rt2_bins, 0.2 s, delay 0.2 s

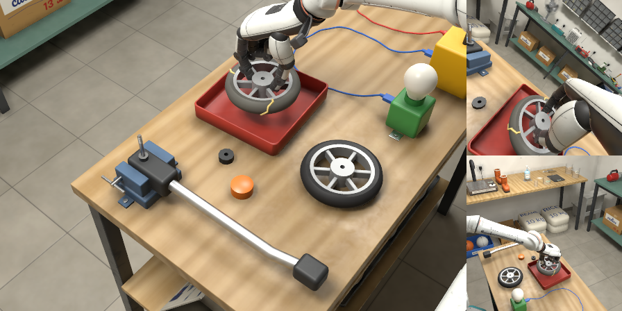R 696 -152 89, -1 0 -100, 99 10 -1, 22, tips 22 38 176, 22 98 178, 9 64 89, -15 61 79, -31 59 72. Camera 171 565 878, 42 -49 -76, -77 -64 -1

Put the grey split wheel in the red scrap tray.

0 128 128 110 128 128 128 242 128 128 128 128 128 128 128 128 128 128 128 128 128 128 128
